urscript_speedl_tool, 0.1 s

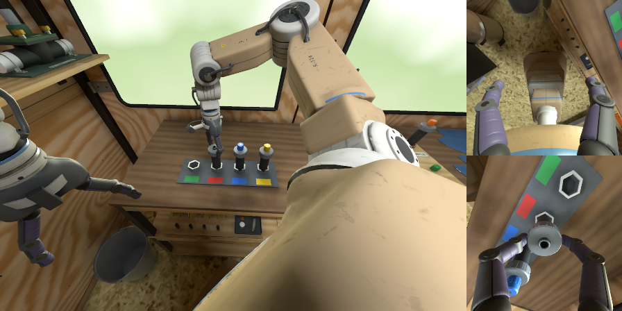R -71 414 444, 0 100 0, -49 0 87, 46, tips 0 -32 146, 0 31 146. L -252 289 115, 0 100 0, 62 0 79, 126, tips 0 75 146, 0 -74 147. Base. Head -52 45. Camera 542, 0 71 70, 100 0 0

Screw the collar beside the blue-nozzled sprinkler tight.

speedl(in_tool([0.000, 0.000, 0.000, 0.00, 0.00, 0.08]), a=5) # right
rq_move(191) # right
set_thumb([0.000, -0.090, 0.020]) # right
set_index([0.000, 0.120, 0.040]) # right
speedl(in_tool([0.000, 0.000, 0.000, 0.00, 0.00, 0.00]), a=5) # left
rq_move(0) # left
set_thumb([0.000, 0.000, 0.000]) # left
set_index([0.000, 0.000, 0.000]) # left
set_base([0.000, 0.000, 0.00])
set_head([0.00, 0.00])
